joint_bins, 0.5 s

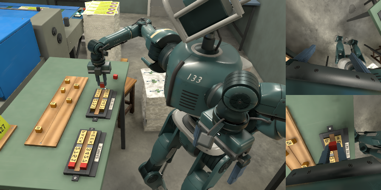R joints 102 111 -110 125 -96 88 -43, 240 -461 962, -5 3 -100, -84 53 6, 23. L joints 17 119 21 139 -43 91 -129, 223 273 1192, 0 0 -100, 0 -100 0, 110. Torso joints 448. Base. Camera 548 459 1639, -41 -67 -62, -87 50 4

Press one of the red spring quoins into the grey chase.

125 48 114 136 145 108 215 33 128 128 128 128 128 128 128 255 128 128 128 128
